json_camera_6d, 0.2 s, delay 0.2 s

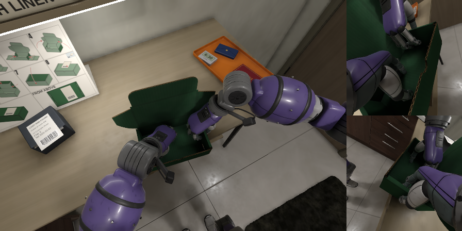R 104 63 605, 19 41 89, -93 36 3, 4, tips 16 42 123, 24 60 125, 4 61 124, -12 60 121. L -23 108 604, -3 44 90, -46 79 -41, 46, tips 16 -18 124, 21 -78 125, 4 -79 125, -13 -80 121. Base. Camera 1500, -1 -47 -88
{"right": {"position": [0.104, 0.063, 0.605], "rotation": [0.305, 0.838, -0.453, -0.933, 0.358, 0.035], "gripper": 0.004, "thumb": [0.016, 0.042, 0.123], "index": [0.024, 0.060, 0.125], "middle": [0.004, 0.061, 0.124], "ring": [-0.012, 0.060, 0.121]}, "left": {"position": [-0.023, 0.108, 0.604], "rotation": [0.888, 0.422, -0.183, -0.459, 0.790, -0.406], "gripper": 0.046, "thumb": [0.016, -0.018, 0.124], "index": [0.021, -0.078, 0.125], "middle": [0.004, -0.079, 0.125], "ring": [-0.013, -0.080, 0.121]}, "base": [0.000, 0.000, 0.000]}

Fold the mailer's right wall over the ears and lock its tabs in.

{"right": {"position": [0.105, 0.061, 0.606], "rotation": [0.305, 0.838, -0.453, -0.932, 0.360, 0.040], "gripper": 0.008, "thumb": [0.017, 0.039, 0.123], "index": [0.024, 0.062, 0.125], "middle": [0.004, 0.063, 0.124], "ring": [-0.012, 0.063, 0.121]}, "left": {"position": [-0.023, 0.114, 0.611], "rotation": [0.888, 0.422, -0.184, -0.460, 0.785, -0.415], "gripper": 0.056, "thumb": [0.016, -0.010, 0.125], "index": [0.021, -0.085, 0.125], "middle": [0.004, -0.079, 0.125], "ring": [-0.013, -0.080, 0.121]}, "base": [0.000, 0.000, 0.000]}
